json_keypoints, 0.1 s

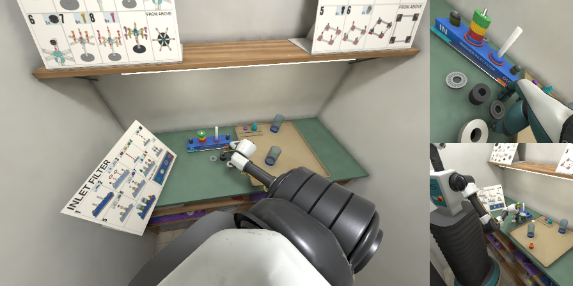R 372 -439 17, 0 0 -100, 88 -47 0, 50, tips 15 15 124, 24 79 126, 6 79 125, -10 40 66, -22 39 59. Base. Head -38 50. Camera 51 -53 720, 51 -39 -77, -62 -79 0
{"arm": {"points": [371.8, -439.2, 137.0, 340.9, -422.6, 17.1, 402.2, -455.6, 16.9], "thumb": [15.0, 14.6, 124.5], "index": [23.5, 79.0, 125.7], "middle": [6.1, 79.3, 125.4], "ring": [-9.5, 39.8, 66.0], "little": [-21.6, 39.3, 59.5]}, "base": [0.0, 0.0, 0.000], "head": [-0.664, 0.872]}

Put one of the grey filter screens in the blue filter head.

{"arm": {"points": [372.2, -439.4, 133.4, 341.6, -423.0, 13.4, 402.6, -455.8, 13.4], "thumb": [14.9, 14.1, 124.5], "index": [23.6, 78.8, 125.7], "middle": [6.0, 80.1, 125.3], "ring": [-9.6, 39.7, 66.0], "little": [-21.1, 39.2, 59.2]}, "base": [-0.1, -0.2, 0.000]}
